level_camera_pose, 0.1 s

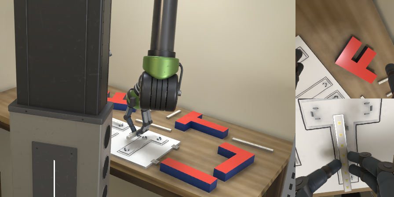R 17 732 1498, 3 100 -6, 84 -5 -54, 9, tips 0 -13 144, 12 12 146, -12 12 146. L -192 589 1898, 7 99 15, 94 -12 32, 126, tips 0 75 145, 12 -74 147, -12 -74 147. Base. Camera 796, 3 38 93, 100 -7 0
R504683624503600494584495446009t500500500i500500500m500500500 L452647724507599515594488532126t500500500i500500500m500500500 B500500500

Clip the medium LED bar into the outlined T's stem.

R503687620502600494584495445000t500514494i500487495m500488495
